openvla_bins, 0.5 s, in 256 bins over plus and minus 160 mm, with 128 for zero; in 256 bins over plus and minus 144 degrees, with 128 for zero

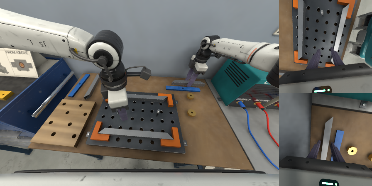R 338 -74 645, 0 65 76, -10 76 -64, 45. L -67 79 390, 0 65 76, 23 74 -63, 45. Base. Head 0 50. Camera 1316, 0 -64 -77

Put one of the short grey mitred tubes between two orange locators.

128 129 129 128 128 128 0 51 68 179 128 111 108 89 128 128 128 128 128
